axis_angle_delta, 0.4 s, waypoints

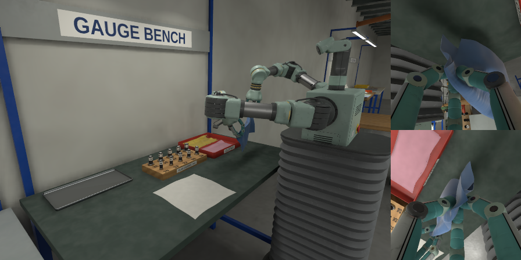R 461 -68 1102, 13 0 -99, -99 -8 -13, 5, tips 0 -8 146, 8 7 147, -9 8 147. L 438 90 1018, -27 -46 -84, 96 -23 -18, 5, tips 0 9 147, 9 -7 147, -8 -7 147. Base. Camera -192 1156 1372, 64 -72 -26, -75 -67 0

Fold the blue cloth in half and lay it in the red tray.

right position: 0.1 -1.3 -3.3; rotation: 0.03 0.38 -0.92 2.3; gripper: 0.0; thumb: 0.0 0.5 -0.3; index: 0.1 -0.2 0.0; middle: 0.1 -0.4 0.0
left position: 0.9 0.5 0.2; rotation: 0.79 -0.52 0.32 16.6; gripper: 0.0; thumb: 0.0 -0.6 -0.3; index: 0.0 0.2 0.0; middle: 0.0 0.2 0.0
base: 0.0 0.0 0.0
